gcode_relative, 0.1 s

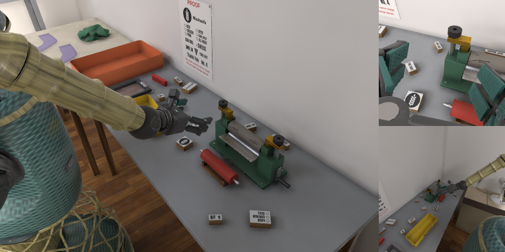R 626 70 184, 49 75 -45, 74 -63 -23, 95. Camera 692 -680 722, -9 79 -61, 100 6 -6

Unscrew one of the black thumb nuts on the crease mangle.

G91 G1 X4.1 Y5.1 Z2.1 A-3.8 B1.1 C0.6 S90.4
